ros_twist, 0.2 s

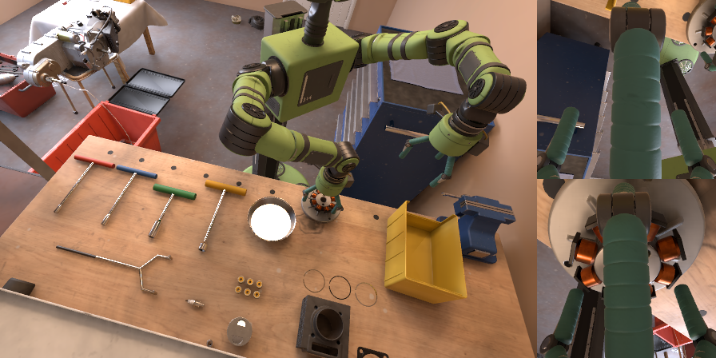R 403 -144 30, 0 0 -100, 56 -83 0, 102. L 530 22 260, 0 0 -100, 0 -100 0, 102. Camera 629 -560 760, -43 35 -83, 53 85 8

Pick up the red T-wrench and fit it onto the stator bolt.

right_twist: {linear: {x: 0.000, y: 0.000, z: 0.045}, angular: {x: 0.00, y: 0.00, z: 0.00}}
right_gripper: {position: 0.102}
left_twist: {linear: {x: 0.000, y: -0.001, z: 0.045}, angular: {x: 0.00, y: 0.00, z: 0.00}}
left_gripper: {position: 0.102}
